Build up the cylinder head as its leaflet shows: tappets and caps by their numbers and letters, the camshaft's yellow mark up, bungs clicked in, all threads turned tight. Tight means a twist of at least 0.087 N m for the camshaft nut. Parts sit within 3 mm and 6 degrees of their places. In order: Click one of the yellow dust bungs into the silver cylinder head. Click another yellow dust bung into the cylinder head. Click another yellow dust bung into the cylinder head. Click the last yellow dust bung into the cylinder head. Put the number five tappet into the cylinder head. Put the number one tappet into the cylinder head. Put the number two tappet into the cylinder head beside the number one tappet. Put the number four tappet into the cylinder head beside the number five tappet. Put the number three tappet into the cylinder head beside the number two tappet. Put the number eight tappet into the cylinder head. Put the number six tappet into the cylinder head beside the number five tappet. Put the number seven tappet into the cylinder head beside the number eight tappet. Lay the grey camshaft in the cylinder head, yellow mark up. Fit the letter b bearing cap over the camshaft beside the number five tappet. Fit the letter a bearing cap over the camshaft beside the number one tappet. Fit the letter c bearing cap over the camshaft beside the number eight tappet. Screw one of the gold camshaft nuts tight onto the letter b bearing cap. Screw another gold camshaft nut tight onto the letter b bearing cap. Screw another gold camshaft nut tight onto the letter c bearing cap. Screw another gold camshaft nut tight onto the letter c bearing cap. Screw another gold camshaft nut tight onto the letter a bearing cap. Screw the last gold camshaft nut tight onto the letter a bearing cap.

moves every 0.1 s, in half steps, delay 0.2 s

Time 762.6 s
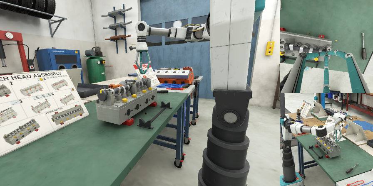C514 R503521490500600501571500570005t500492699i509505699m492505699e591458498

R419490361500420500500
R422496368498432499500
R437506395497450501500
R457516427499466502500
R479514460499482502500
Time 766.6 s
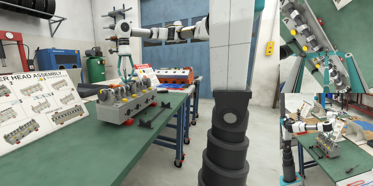C514 R479530452500600500501500600005t500492699i508504699m493506699e558460492

R501494498501644498500t500512496i482495493m510484494e504488501
R499494497500646500500i481496493m508483495
R501496498500646500500t500515495i479495492m510483494
R501504498500648500500t500511496i487491494m516493493
R499504497500648500500t500512495i486490493m517492492
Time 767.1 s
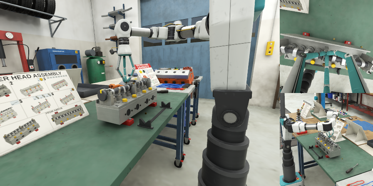C514 R479529452500600500581500559000t500495698i504504697m494501698e558458492

R499504497501648498500t500513494i484489492m519492491e504492501
R501504498501646498500t500514494i483488492m520490491
R501504498501646498500t500515494i482488491m521490490
R501504498500646500500
R501504498500646500500
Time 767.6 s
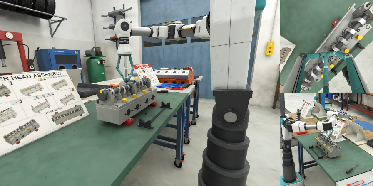C514 R479529452500600500589500455000t500495698i504504697m494501698e558456492

R501504498500648500500e506492502
R501502498501648498500
R501502498501648498500
R503502499500646500500
R503502499500624500500
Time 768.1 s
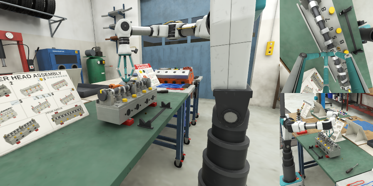C514 R479529451500600499502499400000t500495698i504504697m494501698e559455491

R503502499500578500500
R503502499501536498500
hold
hold
hold
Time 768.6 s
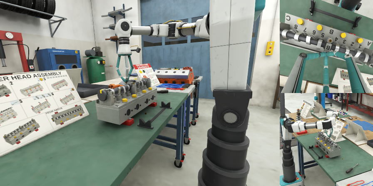C514 R479529451500600500431499427000t500495697i504504697m494502698e559454491

R501498498500500500500
hold
hold
hold
hold
hold
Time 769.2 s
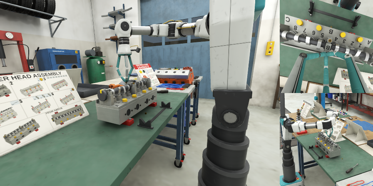C514 R479529451500600500430500428000t500495697i504504697m494502698e559454491

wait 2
R501500498t500514494
Rt500508496i488491494m514494493
R503496499t500496500i501498499m501502499
R503490499t500488502i509503502m492507502
R503484499t500488502i510504502m491507502
R501478496
hold
Rm499500500
R499496497t500501501m500499500
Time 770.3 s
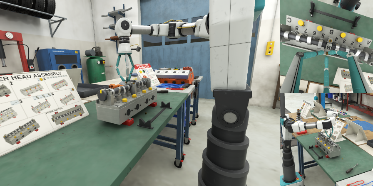C514 R479527452500600500430500428019t500483699i513508699m486509700e559453491

hold
hold
R501502496t500503500i498499500m503499500
R501506496500492500500t500506500i496498501m505497500
R501506496501452498500i496498500
R501502496500404500500t500502499i499499499m502499499
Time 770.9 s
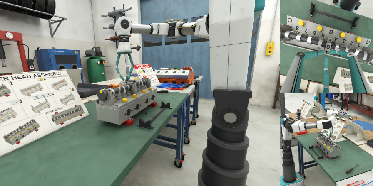C514 R479526452500600500431500428017t500485700i513508699m487508700e559452491

R501500496500368500500t500501500i498499500m501499500
R502498497500354500500e507510504
R501498498502350501500
R501498498502350501500
R501498498502350501500
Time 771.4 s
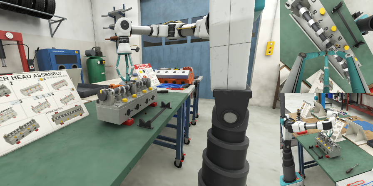C514 R479527452500600500500500400008t500490700i509506700m490505700e558455491

R501498498500350500500
R499498497500350500500e503506502
R501498496500350500500
R501498496502350501500
R501498496502350501500
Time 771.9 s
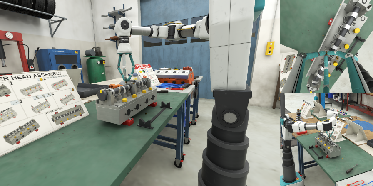C514 R479527452500600500590500456008t500490700i509506700m491505700e558457492

R502498497500350500500
R501498498500350500500
R501496498500350500500e503506502
R501498498500350500500
R499496497500350500500
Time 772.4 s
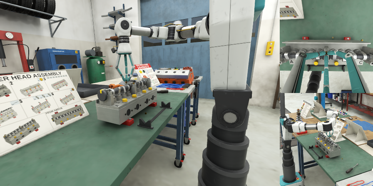C514 R479527452500600500579500561008t500490700i509506700m491505700e558459492

R501498496500350500500
R501498496500350500500
R502498497500350500500e502506501
R502498497500350500500
R499500497500350500500
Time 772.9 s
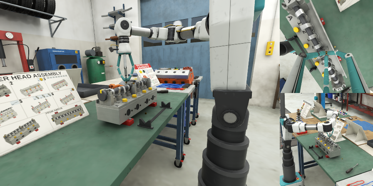C514 R479527452500600500481500598008t500490700i509506700m491505700e558460492

R499508497500350500500
R499514497500358500500e503512502
R501512498500400500500
R502506497500446500500
R501504498t500499500
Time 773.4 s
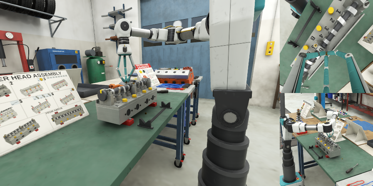C514 R479529452500600500404500529008t500490700i509506700m491505700e558462492

Rt500498500
Rm501500500
R501504498t500501501i497498500
R501506498t500503501i495497500
R501508498i499499500
Rt500505500
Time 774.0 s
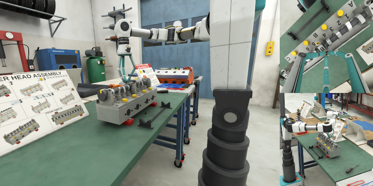C514 R479529451500600500401501514007t500491699i509505700m490505700e558462492

R498510499500510500500t500505500
R498510499500552500500t500501500i497498499
R498510499502598501500t500505498i488493495m510494496
R498510499502634501500m511494496
R499508497502648501500t500506498m509494496e508496503
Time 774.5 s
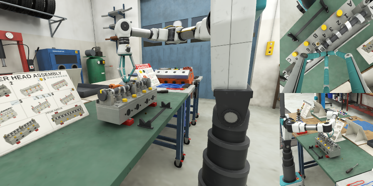C514 R480529451501600500402501522005t500494699i509506700m491506700e558462492

R501508498500652500500
R503510499500652500500t500505498i491495497m508495497
R503510499498652499500t500506498i489494496m509495497
R503510499500652500500t500507497i488493495m510494496
R504510498500654500500t500509497i486493495m512493495e502500501
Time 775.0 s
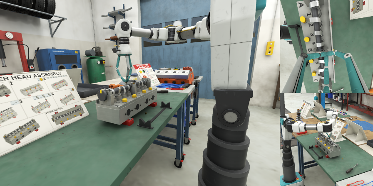C514 R479529451500600500468500595000t500496698i505503698m494504698e558461492

R502510497501654498500t500510496i485492494m513492494e502496501
R502510497499652497500t500511496i484491493m514492494e506492502
R502508497498652499500t500512495i482490492m516491493
R502508497500652500500t500513495i481489492m517490492
R502508497500652500500t500514494i480489491m519489491
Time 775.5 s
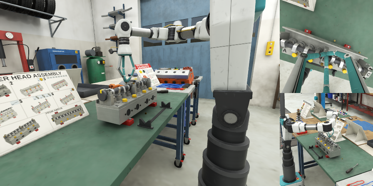C514 R479529452500600500571500571000t500496698i505503698m494503698e558460492

R502508497498652499500t500515494i479488490m520489491
R502508497498652499500
R502508497498652499500e500498500
R502508497501652498500e500494500
R502508497501654498500e498494499
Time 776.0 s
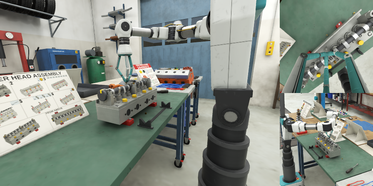C514 R479529452499600500595501469000t500496698i505503698m494503698e559459492

R502508497501654498500e504492501
R502508497498652499500
R501508498498652499500
R501508498500652500500
R501508498501644498500
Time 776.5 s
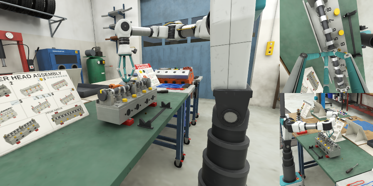C514 R479529452500600500514500401000t500496698i505503698m494503698e558457492

R501508498501604498500
R501508498
R501508498500520500500
hold
hold
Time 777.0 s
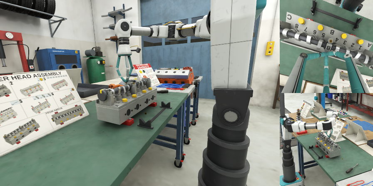C514 R479529452500600500433500426000t500496698i505503698m494503698e558456491

R501496498
R501486498500492500500t500510496i485491494m515492494
R501484498500450500500t500501499i496497498m505498498e506492502
R502484497500404500500t500494502i503501501m497502501e506494502
R502490497500370500500i504502501m496502501
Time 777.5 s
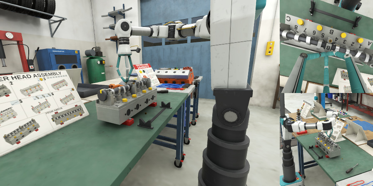C514 R479529452500600500432500426000t500496698i505503699m495503698e558456491

R499496497500356500500
R499500497500352500500
R501500496502350501500
R502498497502350501500
R502498497502350501500e503504502
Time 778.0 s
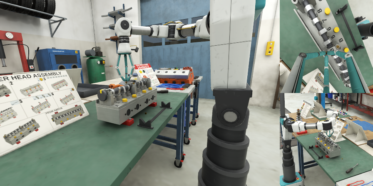C514 R479527452500600499513499401007t500490700i508505700m492505699e558456492

R501498498500350500500
R499498497500350500500
R499496497500350500500
R501496496502350501500
R502498497502352501500
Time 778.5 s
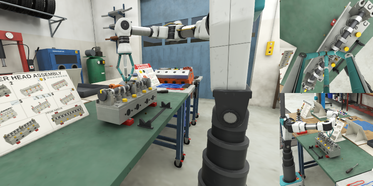C514 R479527452500600499595500467007t500490700i509505700m492505699e558458492

R502500497502352501500e502508501
R501498498500352500500
R499498497500350500500
R499498497500350500500
R501498496500350500500e502504501
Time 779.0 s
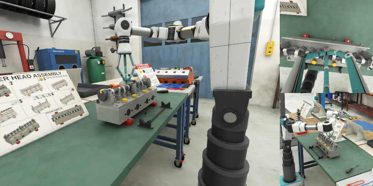C514 R479527452500600500572500570007t500490700i509505700m492505699e558460492

R502498497500350500500
R502498497500350500500
R501498498500350500500
R499500497500350500500
R499506497500350500500e502508501
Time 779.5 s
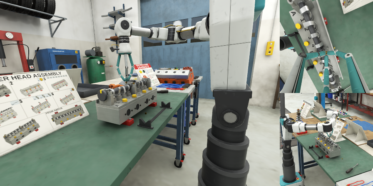C514 R479527452500600500469500595007t500490700i509505700m492505699e558461492

R501514496500360500500
R499512497500400500500
R501508498
Rt500499500
hold
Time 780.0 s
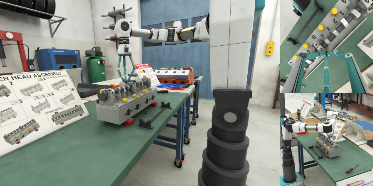C514 R479529451500600500403500523007t500491699i509505700m491505699e558463492

Rt500498500
R501504498502500501500t500501501i497499500m502499501
R501506498t500503501i496497500m504498500
R501508498i495497500m499500500
Rt500505500i500500499m499500499
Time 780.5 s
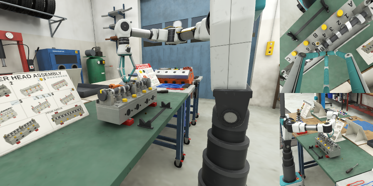C514 R479529451500600500401500515006t500491699i508505700m492505700e558463492

R498510499500510500500t500502500i498499499m501499500
R498510499500550500500t500506498i490494496m510494497
R498510499500598500500i488493496m511494497
R501508498500634500500i490494496m509495496e502502501
R503510499500648500500t500505498i490495497m509495497e508498503
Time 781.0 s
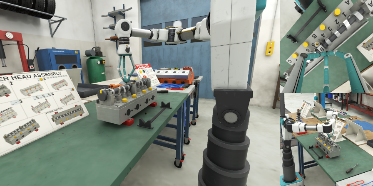C514 R479529451500600500404500529000t500496699i505503699m494503699e558463492

R503510499498652499500t500506498i489494496m511494496e508496503
R502510497498652499500t500508497i487493495m512493495
R502510497499652497500t500509496i486493494m513493494
R502510497501652498500t500510496i484492494m515492494
R502508497501652498500t500511496i483491493m516491493
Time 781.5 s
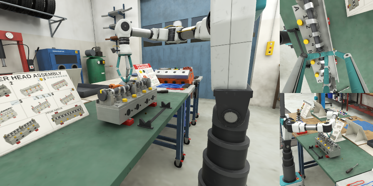C514 R479529452499600499479500598000t500495698i505502699m494503699e558462492

R502508497500652500500t500512495i482490492m517491492
R502508497500652500500t500513495i481489492m519490492e508496503
R502508497500654500500t500514494i479488490m520489491
R502508497498654499500t500515494i478488490m521488490
R502508497498652499500
